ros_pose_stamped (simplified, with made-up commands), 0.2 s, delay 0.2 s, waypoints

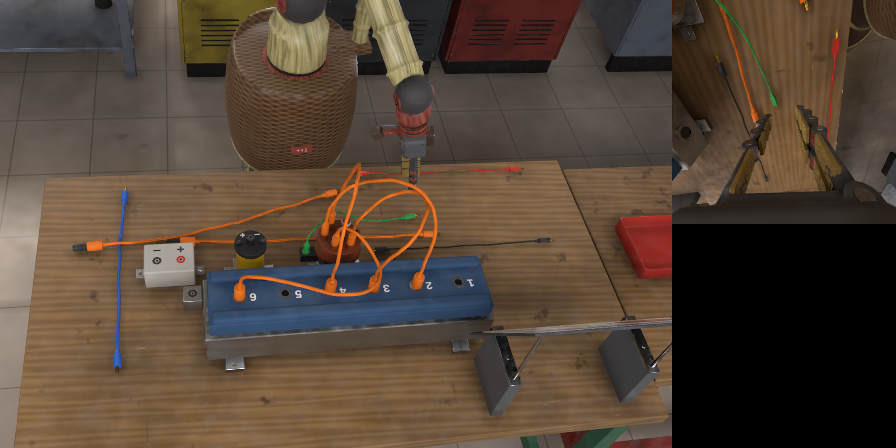R 485 208 954, -2 18 -98, -99 16 5, 38. Base. Camera 1589 -351 2262, -59 21 -78, 20 97 11
pose: {position: {x: 0.4853, y: 0.2080, z: 0.9539}, orientation: {x: -0.644, y: 0.760, z: 0.077, w: 0.052}}
gripper: {position: 0.0384}
base: {forward: 0.0000, left: 0.0000, turn_left: 0.000}

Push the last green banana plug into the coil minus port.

pose: {position: {x: 0.5071, y: 0.2168, z: 0.8800}, orientation: {x: -0.737, y: 0.674, z: 0.031, w: 0.032}}
base: {forward: -0.0007, left: 0.0005, turn_left: 0.000}
